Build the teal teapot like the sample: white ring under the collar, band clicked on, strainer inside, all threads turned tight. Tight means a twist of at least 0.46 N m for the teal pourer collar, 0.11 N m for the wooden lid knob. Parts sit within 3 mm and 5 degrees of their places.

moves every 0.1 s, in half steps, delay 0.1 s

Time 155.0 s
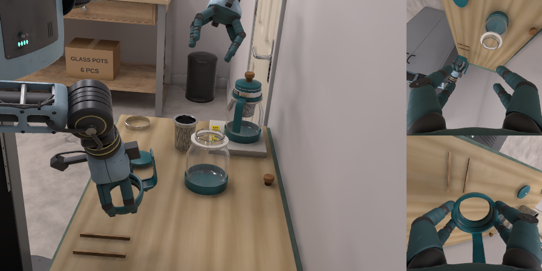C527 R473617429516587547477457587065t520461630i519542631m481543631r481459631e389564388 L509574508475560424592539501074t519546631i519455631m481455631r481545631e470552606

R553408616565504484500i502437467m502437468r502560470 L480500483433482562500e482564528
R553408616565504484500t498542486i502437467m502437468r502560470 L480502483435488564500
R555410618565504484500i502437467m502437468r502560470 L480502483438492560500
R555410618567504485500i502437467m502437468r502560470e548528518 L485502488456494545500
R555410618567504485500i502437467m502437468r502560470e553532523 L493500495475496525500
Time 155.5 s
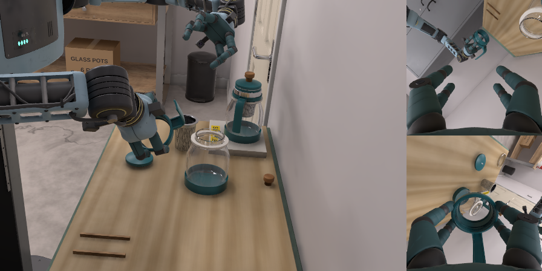C527 R484598453525557579473426562065t519460630i519542631m481543631r481460631e397568391 L505573504468509406568571484075t519546631i519455631m481455631r481545631e467565610

R553410618566504487500i502437467m502437468r502560470e557544530
R553410616564504486500i502437467m502437468r502560470e561570542
R548418609560502488500i502437467m502437468r502560470e561592556
R544428595552502489500i502437467m502437468r502560470e556592562
R533446571541502491500i502437467m502437468r502560470e541574554
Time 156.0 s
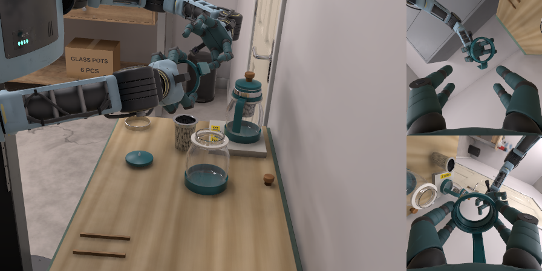C527 R495580477529516594467409526065t519460630i519542631m481543631r481460631e409580399 L505573504470500405563575480075t519546631i519455631m481455631r481545631e467566610

R522464547529502494500i502437467m502437468r502560470e529552542
R509480525517502496500i502437467m502437468r502560470e515530526
Ri502437467m502437468r502560470
Ri502437467m502437468r502560470
Ri502437467m502437468r502560470
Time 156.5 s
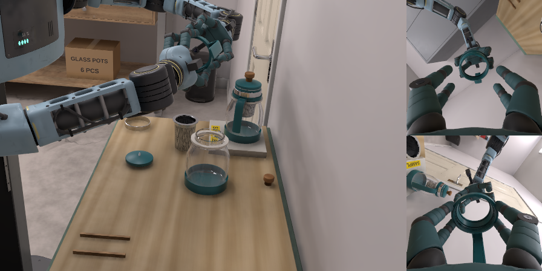C527 R499573485530500595464408512065t519460630i519542631m481543631r481460631e412586404 L505573504469500405563575480075t519546631i519455631m481455631r481545631e467566610

Ri502437467m502437468r502560470
Ri502437467m502437468r502560470
Ri502437467m502437468r502560470
Ri502437467m502437468r502560470 L496498499
Ri502437467m502437468r502560470 L494498497
R496500497i502437467m502437468r502560470
Ri502437467m502437468r502560470
Ri502437467m502437468r502560470
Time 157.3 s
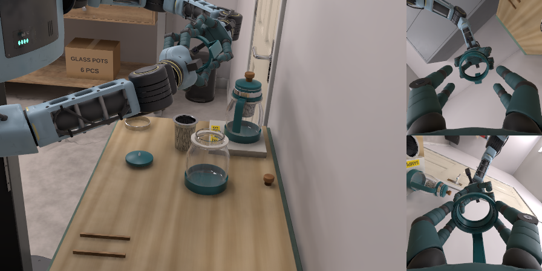C527 R499573485530500595464408512065t519460630i519542631m481543631r481460631e412587404 L505573503469500405563575480075t519546631i519455631m481455631r481545631e467566610

Ri502437467m502437468r502560470
Ri502437467m502437468r502560470
Ri502437467m502437468r502560470
Ri502437467m502437468r503560470 L494498487
Ri502437467m502437468r503560470 L486498466
Ri502437467m502437468r503560470 L480498451
Ri502437467m503437468r503560470 L480498449
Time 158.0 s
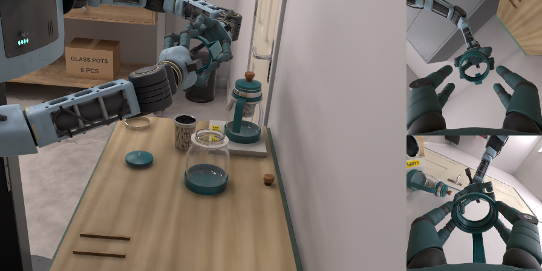C527 R499573485530500595464408512065t519460630i519542631m481543631r481460631e412587404 L504573499469500405563575480075t519546631i519455631m481455631r481545631e468566608

Ri502437467m503437468r503560470 L482500455
Ri503437467m503437468r503560470 L483500459
Ri503437467m503437468r503560470 L486500470
Ri503437467m503437468r503560470 L490498481
Ri503437467m503437468r503560470
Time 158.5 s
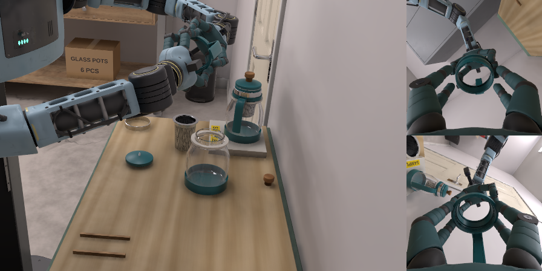C527 R499573485530500595464408512065t519460630i519542631m481543631r481460631e412587404 L501573492469500405563575480075t519546631i519455631m481455631r481545631e471567604

Ri503437467m503437468r503560470
Ri503437467m503437468r503560470 Lt500488500i500512500m500512500r500488500
Ri503437467m503437468r503560470
Ri503437467m503437468r503560470 Lt500489500i500512500m500512500r500488500
Ri503437467m503437468r503560470 Lt500494499i500509499m500509499r500490499
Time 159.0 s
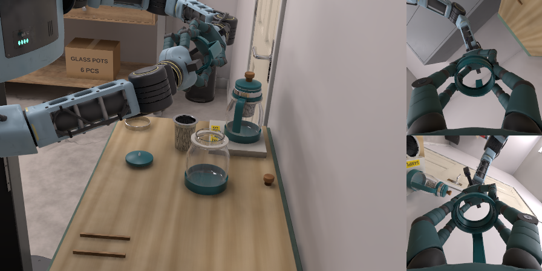C527 R499573485530500595464408511065t519460630i519542631m481543631r481460631e412587404 L501573491470500405563575480058t519537631i519463631m481462631r481538631e471567604

Ri503437467m503437468r503560470 Lt500479495i500532491m500533491r500466491
Ri503437467m503437468r503560470 Lt500465487i500551476m500552476r500447475
Ri503437467m503437468r503560470 Lt500461485i500555471m500556470r500443470
Ri503437467m503437468r503560470
Ri503437467m503437468r503560470 Lt499464486i500554470r500445470
Ri503437467m503437468r503560470
Ri503437467m503437468r503560470
Ri503437467m503437468r503560470
Ri503437467m503437468r503560470
Ri503437467m503437468r503560470
Ri503437467m503437468r503560470
Ri503437467m503437468r503560470
Ri503437467m503437468r503560470
Ri503437467m503437468r503560470
Ri503437467m503437468r503560470
Ri503437467m503437468r503560470
Rt499533492i502448481m502448481r502549482
Rt499512499i501481498m501481498r501518498
Rt500499500i500501500m500501500r500499500
Rt500497500i500503500m500503500r500497500
Rt500495500i500504500m500504500r500495500
Rt500482500i500515500m500515500r500483500
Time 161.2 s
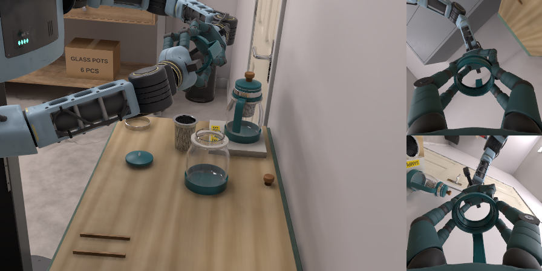C527 R499573485530500595464408511072t519457630i519546631m481547631r481457631e412587404 L501573491469500405563575480052t519534630i519465631m481465631r481535631e471567604

Rt500474500i500525499m500524499r500476500
Rt500481500i500519499m500517499r500481499
Rt500493500i500508499m500507499r500490499
hold
hold
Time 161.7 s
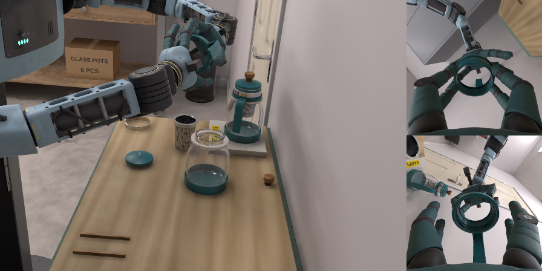C527 R499573485530500595464408512112t519434631i519566631m481566631r481433631e412587404 L501573491469500405563575480052t519534630i519465631m481465631r481535631e471567604

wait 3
R495498495r500501500 L499500506
R488498472 L506498531
R479500443e471512488 L516500559
R472510418499500496500 L527504574508500503500
R472524408491500489500 L531512569521500507500
R482556421476500471500 L528522536544498516500
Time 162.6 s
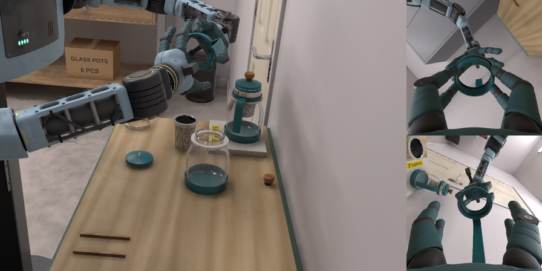C527 R496574476531500595463408512112t519434631i519566631m481566631r481434631e406588401 L504574500470502405563576482052t519534630i519465631m481465631r481535631e468566609

R496588441460502450500 L521530497568494523500
R507616461446500434500e491518505 L515536462583488527500
R514630472441496430500e499520510 L515540446589482528500e539418435
R517636478437492427500e506520515 L512542439589474526500
R517636480437488429500e508522519 L512544441590468522500
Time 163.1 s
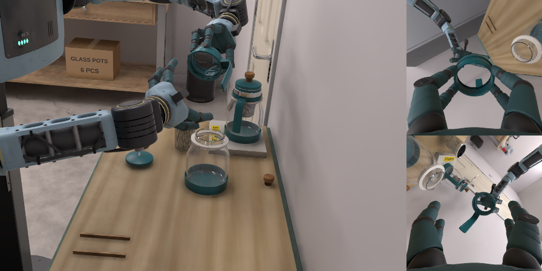C527 R497594465534517593433435536112t519434631i519566631m481566631r481434631e403592402 L508582497471542414549584524052t519534630i519465631m481465631r481535631e474553600

R517636480434484431500e511522522 L509546447588462518500
R516630482436482435500e513520522 L508550453589458514500i501554471m501555470r501445470
R514610484447482447500e514516518 L505556458586452509500i501554471m501555470r501445470
R509582489459486458500 L505560462584450505500i501554471m501555470r501445470
R505550493475490475500 L504564470583446499500i501554471m501555470r501445470
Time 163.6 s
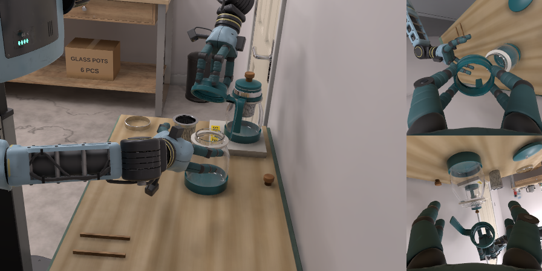C527 R501621461536538585410489543112t519434631i519566631m481566631r481434631e405596406 L511594488483583447524555580052t519534630i519465631m481465631r481535631e477536577

R500522498485496488500 L501568476579444494500i501554471m501555470r501445470
R498506500 L496568483574444490500t499464487i501554471m501555470r501445470
L495564489564450486500i501554471m501555470r501445470
L495544495546464488500i501554471m501555470r501445470
L494524499i501554471m501555470r501445470
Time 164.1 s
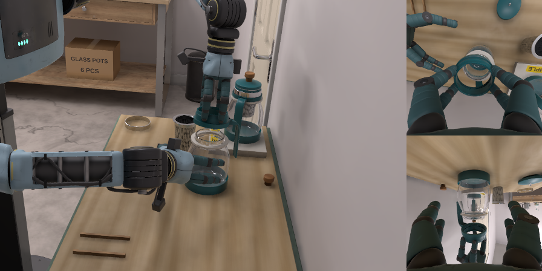C527 R501626460537542583409500540112t519434631i519566631m481566631r481434631e405596406 L512608484499600496489504599052t519534630i519465631m481465631r481535631e473532549

Li501554471m501555470r501445470
Li502554471m501555470r501445470
L497500504i502554471m502555470r502445470
L498500502i502554471m502555470r502445470
Li502554471m502555470r502445470
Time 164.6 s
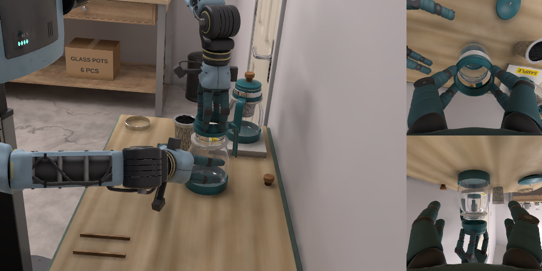C527 R501625460537542583409500541112t519434631i519566631m481566631r481434631e405596406 L512609484500600500486500599052t519534630i519465631m481465631r481535631e473532547

L498500502i502554471m502555470r502445470
R499498504 L497502504i502554471m502555470r502445470
Li502554471m502555470r502445470
Li502554470m502555469r502445470
Li502554470m502555469r502445470
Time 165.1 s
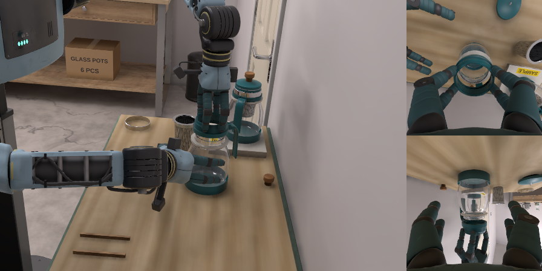C527 R501625460537542583409500541112t519434631i519566631m481566631r481434631e405596406 L512610484500600500486500599052t519534630i519465631m481465631r481535631e473532547

Li502554471m502555470r502445470
Li502554471m502555470r502445470
Li502554470m502555469r502445470
L499500504i502554470m502555469r502445470
L500506502i502554470m502555469r502445470
L500510502i502554470m502555469r502445470
L500514502i502554470m502555469r502445470
L498514502i502554470m502555469r502445470
L497514504i502554470m502555469r502445470
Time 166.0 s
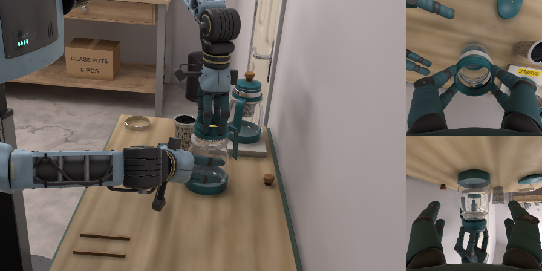C527 R501625460537542583409500541112t519434631i519566631m481566631r481434631e405596406 L512612484500600500486500599052t519534630i519465631m481465631r481535631e473533547

L497514504i502554470m502555469r502445470
L497514504i502554470m502555469r502445470
L498514502i502554470m502555469r502445470
L498514502i502554470m502555469r502445470
L498510502i502554470m502555469r502446470
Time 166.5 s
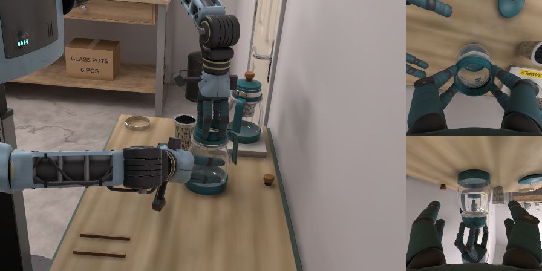C527 R501625460537542583409500541112t519434631i519566631m481566631r481434631e405596406 L512615484500600500486500599052t520534630i519465631m481465631r481535631e474535546

L498508502i502554470m502555469r502446470
L498498502i502554470m502555469r502446470
Li502554470m502555469r502446470
Li502554470m502555469r502446470
Li502554470m502555469r502446470
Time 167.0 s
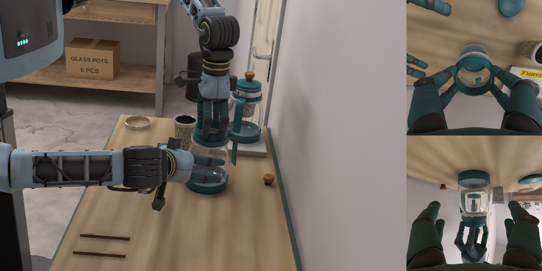C527 R501626460537542583409500541112t519434631i519566631m481566631r481434631e405596406 L512615484500600500486500599052t520534630i519465631m481465631r481535631e474535546

Li502554470m502555469r502446470
Li502554470m502555469r502446470
L498500502i502554470m502555469r502446470
L498504502i502554470m502555469r502446470
L498506502500512500500i503554470m502555469r502446470
L498506502500538500500i503554470m503555469r503446470
L498506502500570500500i503554470m503555469r503446470
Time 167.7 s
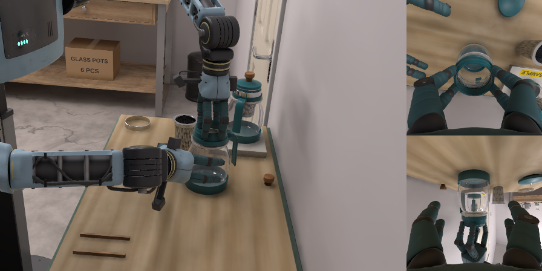C527 R501625460537542583409500541112t519434631i519566631m481566631r481434631e405596406 L512615484500600500496500600052t520534630i519465631m481465631r481535631e474535546

L497506504500604500500i503554470m503555469r503446470e516530514
L499506504500626500500i503554470m503555469r503446470
L499506504500638500500i503554470m503555469r503446470
L499506504500642500500i503554470m503555469r503446470
L499506504502644500500i503554470m503555469r503446470
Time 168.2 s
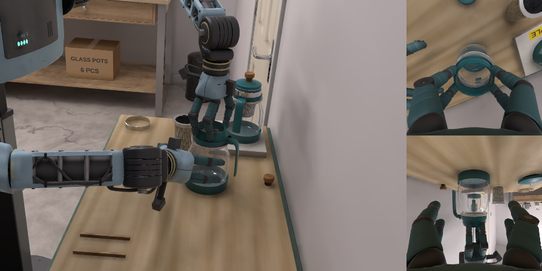C527 R501625460537542583409500541112t519434631i519566631m481566631r481434631e405596406 L512615484500600500567500574052t520534630i519465631m481465631r481535631e476539549

L499506504502644500500i503554470m503555469r503446470
L499506504502646500500i503554470m503555469r503446470
L499506504500646500500i503554470m503555469r503446470
L499506504500646500500i503554470m503555469r503446470
L499506504500644500500i503554470m503555469r503446470
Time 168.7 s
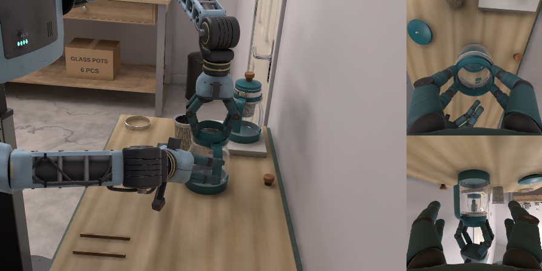C527 R501625460537542583409500541112t519434631i519566631m481566631r481434631e405596406 L512615484500600500596500472052t520534630i519465631m481465631r481535631e478543551

L499506504500644500500i503554470m503555469r503446470
L499506504500644500500i503554470m503555469r503446470
L499506504500644500500i503554470m503555469r503446470
L499506504500644500500i503554470m503555469r503446470e502512498
L499506504500644498500i503554470m503555469r503446470
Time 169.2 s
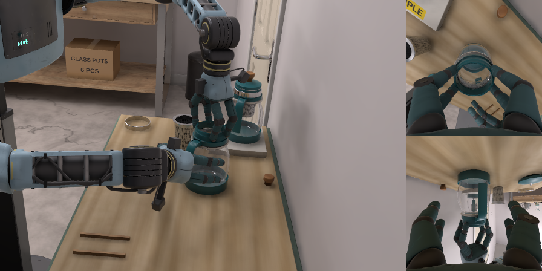C527 R501625460537542583409500541112t519434631i519566631m481566631r481434631e405596406 L512615484500600500538500408052t520534630i519465631m481465631r481535631e479546552

R504504513 L500506502500644498500i503554470m503555469r503446470
R515516536 L500506502500644498500i503554470m503555469r503446470
R526528560 L500506502502644500500i503554470m503555469r503446470
R533536573 L500506502500644500500i503554470m503555469r503446470
R533538575 L499506504500636500500i503554470m503555469r503446470
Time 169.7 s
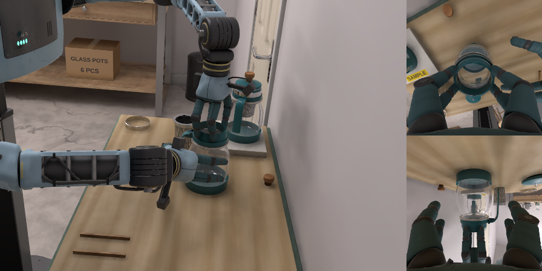C527 R505629468537542583408500540112t519434631i519566631m481566631r481434631e409599411 L512615484500600500443500418052t520534630i519465631m481465631r481535631e479548552

R533536575 L499506504500620500500i503554470m503555469r503446470
R529534572 L499506504500592500500i503554470m503555469r503446470
R528532566 L500506502500556500500i503554470m503555469r503446470
R521526553t499511500i500488500m500488500r500511500 Li503554470m503555469r503446470
R514516534t499512500i500487500m500487500r500512500 Li503554470m503555469r503446470
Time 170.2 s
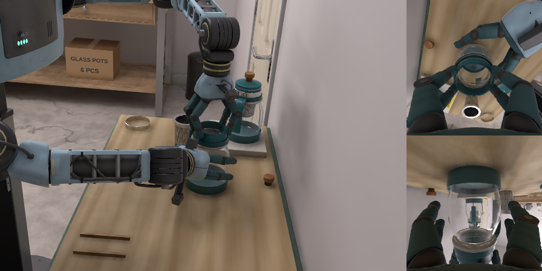C527 R511636482536542583408500540104t519440632i519561631m481561631r481440631e416602421 L512615484500600500406500465052t520534630i519465631m481465631r481535631e479550553

Rt500511500i500488500m500488500r500512500 Li503554470m503555469r503446470
Rt500507502i500487503m500488503r500513503 Li504554470m503555469r504446470
Rt500525504i500460502m500461502r500539502 Li504554470m504555469r504446470
Rt500542500i500436491m500437491r500563491 Li504554470m504555469r504446470
Rt500545497i500432486m500433486r500567486 Li504554470m504555469r504446470
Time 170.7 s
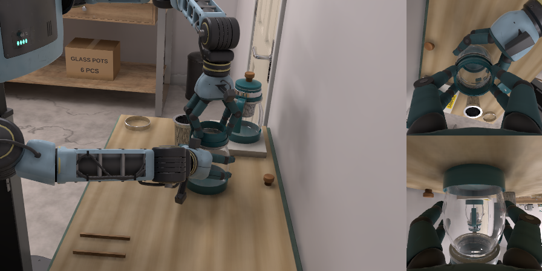C527 R512637483537542583409500541096t519444632i519556632m481555632r481444632e417602422 L512615484500600500406500465052t520534630i519465631m481465631r481535631e479550553

Li504554470m504555469r504446470
Li504554470m504555469r504446470
Lt498465488i504554470m504555469r504446470
Li504554470m504555469r504446470
Li504554470m504555469r504446470
Li504554470m504555469r504446470
Li504554470m504555469r504446470
Li504554470m504555469r504446470
Li504554470m504555469r504446470
Li504554470m504555469r504446470
Li504554470m504555469r504446470
L500506502500502500500i504554470m504555469r504446470
L500506502500510500500i504554470m504555469r504446470
L500506502500518500500i504554470m504555469r504446470
L500506502500526500500i504554470m504555469r504446470
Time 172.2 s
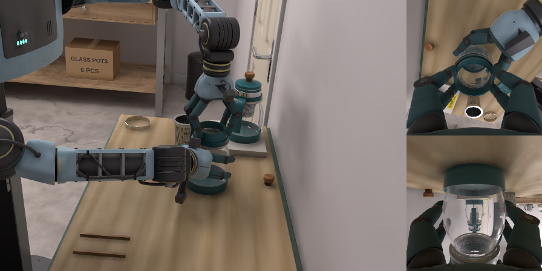C527 R512637483537542583409501541095t520444632i519556632m481555632r481445632e417602422 L512615484500600500405500469053t519534630i519465631m481465631r481535631e479550553

L500506502500530500500i504554470m504555469r504446470
L498506502500530500500i504554470m504555469r504446470
L498506502500530500500i504554470m504555469r504446470
L498506502500532500500i504554470m504555469r504446470
L498506502500532500500i504554470m504555469r504446470
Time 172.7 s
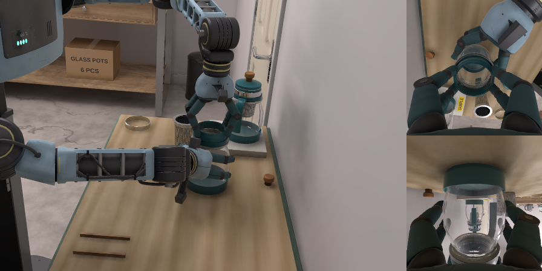C527 R512637483537542583409501541095t520444632i519556632m481555632r481445632e417602422 L512615484500600500401500488053t519534630i519465631m481465631r481535631e479550553

L498506502500532500500i504554470m504555469r504446470
L498506502500532500500i504554470m504555469r504446470
L498506502500532500500i504554470m504555469r504446470
L498506502500530500500i504554470m504555469r504446470
L498506502500530500500i504554470m504555469r504446470
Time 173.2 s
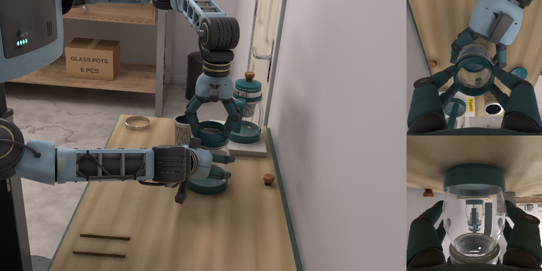C527 R512637483537542583409501541095t520444632i519556632m481555632r481445632e417602422 L512615484500600500400500510053t519534630i519465631m481465631r481535631e480551553

L498506502500532500500i504554470m504555469r504446470
L498506502500532500500i504554470m504555469r504446470
L498506502500532500500i504554470m504555469r504446470
L498506502500528500500i504554470m504555469r504446470
Ri501433486m501434486r501566486 L498506502500522500500i504554470m504555469r504446470
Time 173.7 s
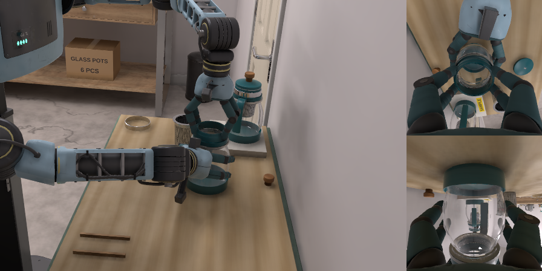C527 R512637483538542582409501542095t520444632i519556632m481555632r481445632e417602421 L512615484500600500404500530053t519534630i519465631m481465631r481535631e480551553

R500500502500500500500i501433486m501434486r501566486 L500500502500498500500i504554470m504555469r504446470
Ri501433486m501434486r501566486 Li504554470m504555469r504446470
Ri501433486m501434486r501566486 Li504554470m504555469r504446470
Ri501432486m501434486r501566486 Li504554470m504555469r504446470
Ri501432486m501434486r501566486 Li504554470m504555469r504446470
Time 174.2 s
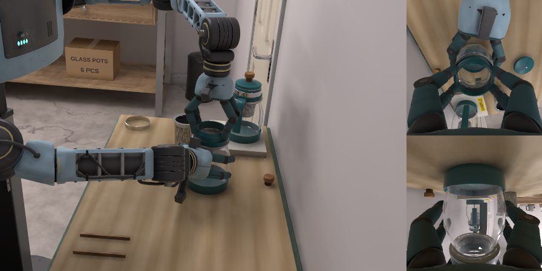C527 R512637483538543582409501542095t520445632i519556632m481555632r481445632e417602421 L513615484500600500404500528053t519534630i519465631m481465631r481535631e480551553

R498498502i502432486m502434486r502566486 Li504554470m504555469r504446470
Rt498544497i502432485m502434486r502566486 Li504554470m504555469r504446470
Ri502432485m502434486r502566486 Li504554470m504555469r504446470
Ri502433485m502434486r502566486 Li504554470m504555469r504446470
Rt499540498i502438489m502440489r502560489 Lt500468490i502551475m502551474r502450475
Rt499518502i501471502m501472502r501528502 Lt499485497i502526493m502526493r502474493
Rt500499500i500501500m500501500r500499500 Lt500501500i500499500m500499500r500501500
Rt500497500i500502500m500502500r500498500 Lt499502500i500497500m500497500r500502500
Rt500496500i500504500m500504500r500496500 Lt500504500i500496500m500496500r500504500
Rt500493500i500507500m500507500r500493500 Lt500508500i500492500m500492500r500508500
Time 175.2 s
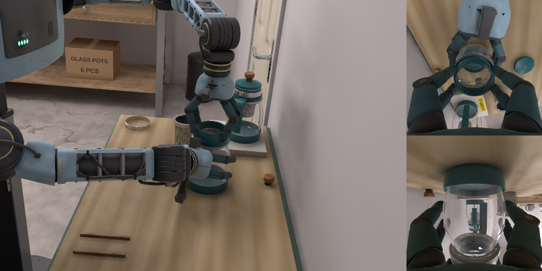C527 R512636483538542582409500542102t519441632i519559632m481558632r481442632e417602421 L513615484500600500404500528058t519537630i519462631m481462631r481538631e480551553

Rt499493500i500507500m500508500r500493500 Lt500509500i500492500m500492500r500508500
Rm500505499 L498498502t500505500i500495500m500496500r500505500
Lt500501501i500499500r500501500
Lm500501500
hold
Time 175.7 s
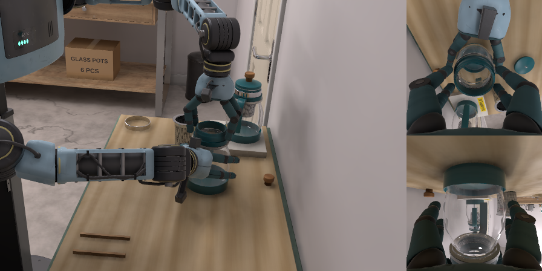C527 R512636483538542582409500542112t518434632i519567632m481566631r481434632e417602421 L513615484500600500404500527073t519544631i519455631m481455631r481544631e480551553

Rr500500499 L498488502
R498500500 L498474502
R488490480 L499458508500484500500
R476474452 L497450520500462500500
R464460425 L498454530500438500500
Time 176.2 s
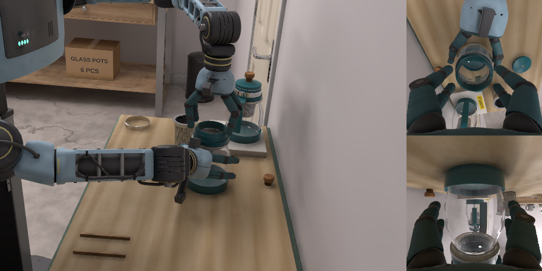C527 R510634479538543582409500542112t518434632i519567632m481566631r481434631e415602419 L513609486500600500401500516073t519544631i519456631m481456631r481544631e480549554

R455450409 L499466540500418500500
R457438414489500505500 L500476544500408500500
R461424426476500511500 L502482549500402500500
R464408465455498520500e506416440 L502484549500400500500
R461400507438498530500t500502499i500497499m500497500r500503500e538398457 L502484549500400500500
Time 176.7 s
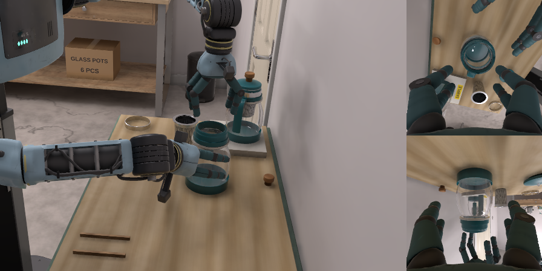C527 R503623464536553577409500542112t518434632i519567632m481566631r481434631e408594406 L513605493500600500409500459073t519544631i519456631m481456631r481544631e480545563

R456406543423498536500t500512499i500487499m500487500r500513500e571390485 L500484548500400500500
R451418562414500539500 L499484550500400500500
R448428574410502541500t500511500i500489500m500488500r500512500 L499484550500400500500e495480538
R443432579408502540500t500511500i500489500m500489500r500511500 L500486548500402500500e493480537
R443436577412502537500t500508501i500489501m500489501r500511501 L501488536500424500500
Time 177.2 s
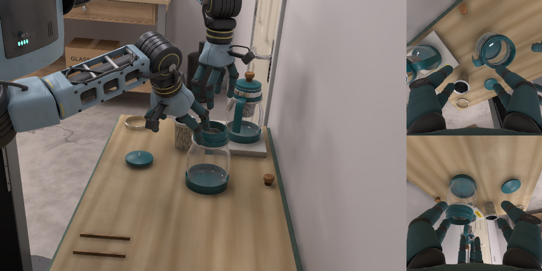C527 R493608475515592535409499541086t518449631i519552631m481550631r481450631e425573409 L514602503501600500457500410073t519544631i519456631m481456631r481544631e479541572

R446444570423500532500t500501500i500499500m500499500r500501500e598404612 L499492522500454500500
R461460549445500523500t500506500i500491500m500491500r500509500e565424587
R476476527t500522498i500469496m500469496r500531496e535456555
Rt500502500i500497500m500497500r500503500e515484526
Rt500494500i500508500m500509500r500491500
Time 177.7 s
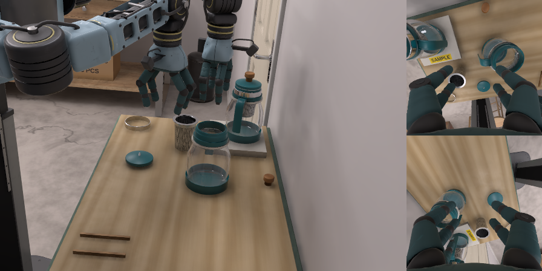C527 R485600483500600500409500541055t518462631i519533631m481533631r481467631e438560424 L514601506500600500476500403073t519544631i519456631m481456631r481544631e479539574

Rt500489500
hold
Rm500504499
hold
L496498499
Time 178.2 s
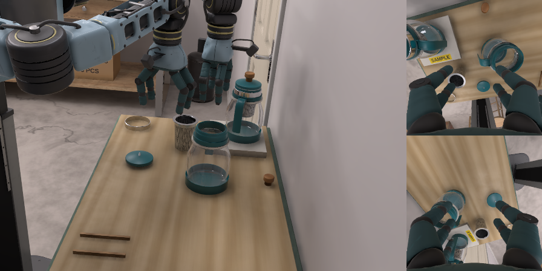C527 R485600483500600500409500541074t518455631i519545632m481546631r481455631e438560425 L514601506500600500475500403073t519544631i519456631m481456631r481544631e479539574

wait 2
B500500502
B500500509
L498498502 B500499522
B500498537
B500497551
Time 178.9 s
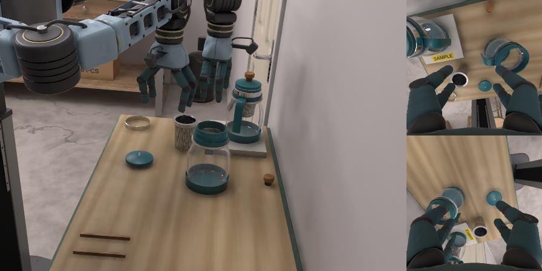C527 R487600489500600500407500536074t518455631i519545632m481546631r481455631e443560428 L514601513500600500481500402073t519544631i519456631m481456631r481544631e475539579

L498498502 B500497562
B500497570
B501497575
B501497578
B500497577
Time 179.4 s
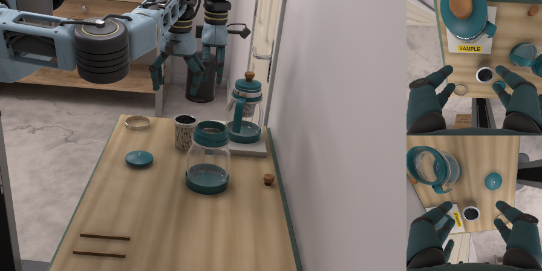C527 R490600515500600500401500512074t518455631i519545632m481546631r481455631e463560445 L511601545500600500506500400073t519544631i519456631m481456631r481544631e457539600

B500497574
B500497567
B500497559
B500498547
L498498498500500500500 B500498534
